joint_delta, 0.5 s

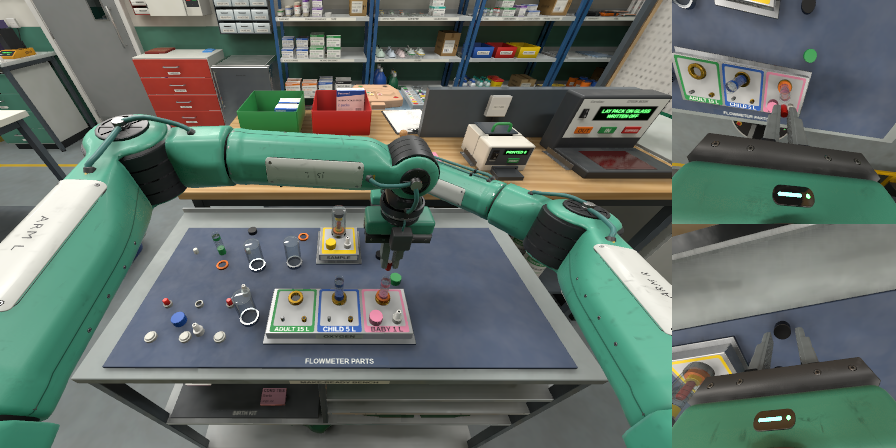R joints 81 21 -87 61 83 -87 41, 741 -154 41, -2 0 -100, -1 -100 0, 34. L joints 100 5 -93 96 -81 87 -89, 484 -107 177, 0 0 -100, 0 -100 0, 11. Torso joints 578. Base. Head 0 41. Camera 141 -2 577, 75 0 -66, 0 -100 0

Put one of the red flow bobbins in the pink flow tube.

R500500500501499501501500 L489496491500486489503497 B500500500
